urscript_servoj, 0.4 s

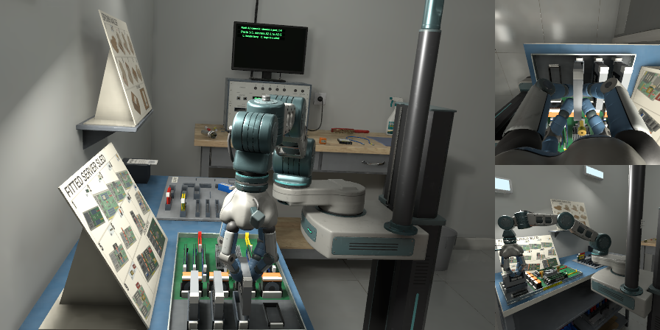R joints -8 -61 51 46 0 83 113, 409 504 107, 0 0 -100, 71 -70 0, 19, tips 0 -18 156, 20 0 156, 0 19 157, -19 0 156. Torso joints 570. Base. Camera 513 1277 486, -12 -97 -22, -99 11 7
servoj([-0.1393, -1.0661, 0.8885, 0.8095, 0.0057, 1.4432, 1.9765])
rq_move(225)
set_thumb([0.000, -0.018, 0.156])
set_index([0.020, 0.000, 0.156])
set_middle([0.000, 0.019, 0.157])
set_ring([-0.019, 0.000, 0.156])
set_torso([0.570])
set_base([0.000, 0.000, 0.0000])

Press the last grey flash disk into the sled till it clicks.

servoj([-0.1514, -1.0677, 0.8861, 0.8168, 0.1046, 1.4417, 1.8918])
rq_move(249)
set_thumb([0.000, 0.005, 0.143])
set_index([-0.016, 0.001, 0.131])
set_middle([0.000, -0.020, 0.129])
set_ring([0.018, 0.001, 0.130])
set_base([0.000, 0.000, 0.0001])
